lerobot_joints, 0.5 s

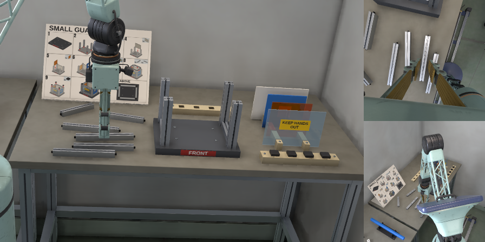R joints 41 32 134 -2 13 48, 435 -354 80, 0 -1 -100, -100 -5 0, 30. Torso joints 161. Base. Camera -1126 -400 888, 89 -12 -44, -9 -99 9
{"j1.pos": 40.9, "j2.pos": 32.1, "j3.pos": 134.5, "j4.pos": -2.0, "j5.pos": 13.1, "j6.pos": 48.1, "grip.pos": 17, "t1.pos": 160.7, "forward.pos": 0.0, "left.pos": 0.0, "turn_left.pos": 0.0}

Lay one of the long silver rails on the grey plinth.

{"j1.pos": 41.3, "j2.pos": 32.6, "j3.pos": 134.2, "j4.pos": 0.9, "j5.pos": 13.3, "j6.pos": 45.0, "grip.pos": 17, "t1.pos": 160.7, "forward.pos": 0.0, "left.pos": -0.1, "turn_left.pos": 0.0}
